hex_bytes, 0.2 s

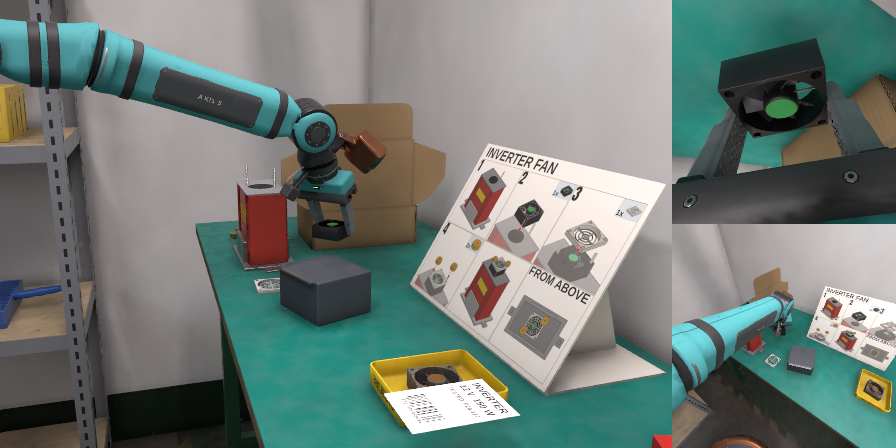R -1 315 1206, 21 92 34, -85 0 52, 59. Camera 411, 0 25 97, 100 0 0

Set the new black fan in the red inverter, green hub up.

82A91B6008987FD96A8B3
